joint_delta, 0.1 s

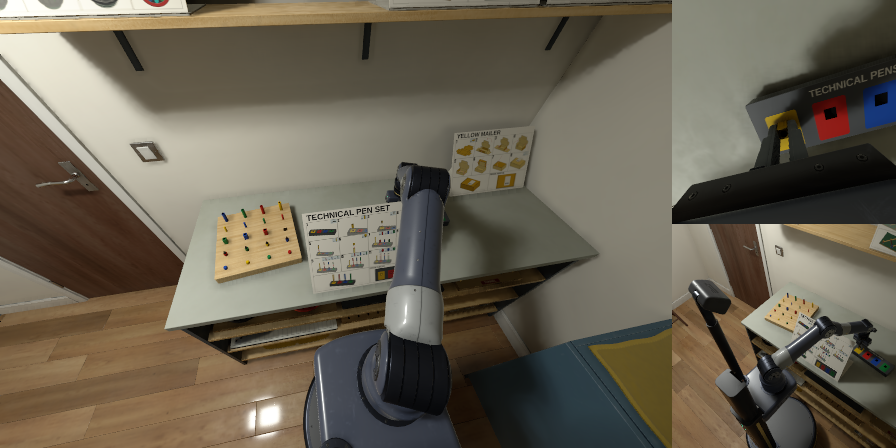R joints 22 74 40 0 65 -15, 652 -235 868, 0 0 -100, -12 -99 0, 14. Torso joints 576. Base. Head -9 49. Camera 19 140 1598, 64 -11 -76, -16 -99 0

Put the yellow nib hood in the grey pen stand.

R500501500500500500516 B500500500
